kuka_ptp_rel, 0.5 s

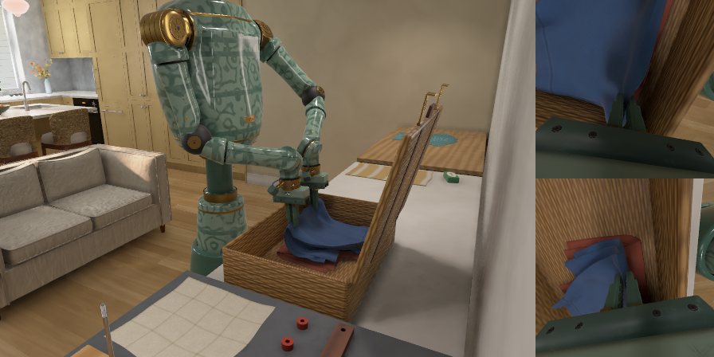R joints 6 -4 -33 74 149 92 96, 330 -47 893, 9 0 -100, -100 -3 -9, 7. L joints 42 24 -97 83 59 -71 7, 327 116 895, 9 0 -100, -100 -3 -9, 7. Torso joints 598. Base. Camera 841 -1071 1405, -49 82 -30, 86 51 -1

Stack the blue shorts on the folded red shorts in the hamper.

R: PTP_REL {A1 2.34, A2 0.11, A3 -1.73, A4 -9.45, A5 6.48, A6 -5.57, A7 2.97}
R: GRIP(5.8)
L: PTP_REL {A1 -2.47, A2 -4.09, A3 -0.57, A4 -9.72, A5 3.26, A6 4.61, A7 -6.61}
L: GRIP(5.3)
SET_torso({t1 1.1})
